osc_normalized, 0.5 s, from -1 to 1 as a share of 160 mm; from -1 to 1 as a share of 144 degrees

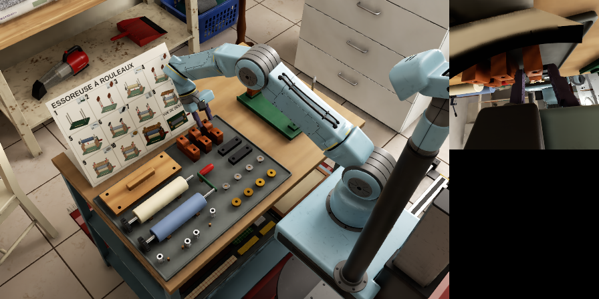R 606 119 62, -50 1 -86, 0 -100 -1, 36. Base. Camera -168 756 1168, 45 -43 -78, -69 -72 0

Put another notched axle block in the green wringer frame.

[-0.003, -0.016, -0.097, 0.000, 0.000, 0.000, 0.01, 0.000, 0.000, 0.000]
